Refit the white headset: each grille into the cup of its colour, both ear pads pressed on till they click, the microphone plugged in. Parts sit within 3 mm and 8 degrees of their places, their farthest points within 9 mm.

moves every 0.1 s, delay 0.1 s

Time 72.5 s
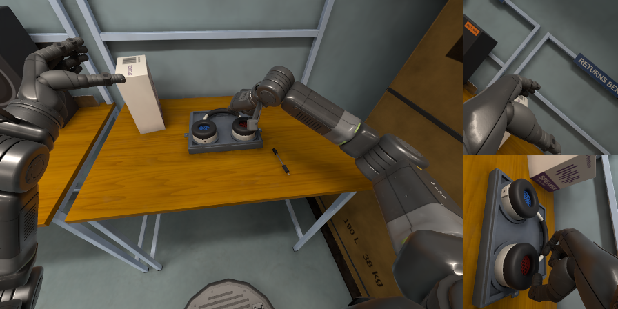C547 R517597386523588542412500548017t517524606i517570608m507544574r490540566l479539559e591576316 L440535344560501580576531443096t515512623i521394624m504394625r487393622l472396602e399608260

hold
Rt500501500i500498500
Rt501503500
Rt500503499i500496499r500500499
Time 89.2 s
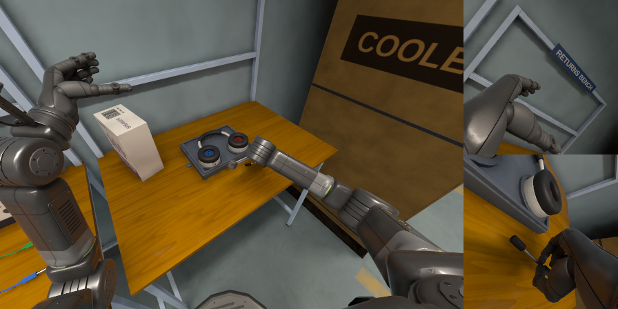C544 R535636380540590515474495596000t517537606i519553608m507544567r490541560l478541554e588604306 L438536351560501580576531443096t515512623i521394624m504394625r487393622l472396602e425619272

R485497489500479500500
R485497489499479500500
R486497489499478500500
R486497489500478501500
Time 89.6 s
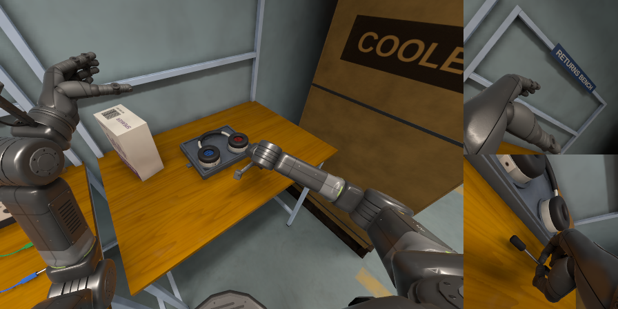C544 R530636377535590524451496587000t517537606i519553608m507544567r490541560l478541554e592602305 L438537351560501580576531443096t515512623i521394624m504394625r487393622l472396602e425619272

R487497490500479501500
R486497490500479500500
R486497490500479500500
R486497489500479500500
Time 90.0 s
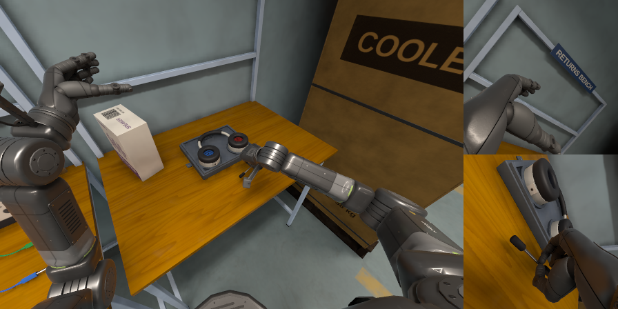C544 R523635373525590534425496566000t517537606i519553608m507544567r490541560l478541554e597599303 L438536351560501580576531443096t515512623i521394624m504394625r487393622l472396602e425619272

R487497489500479501500
R486497490500478501500
R486497490500478500500
R486496491500479500500
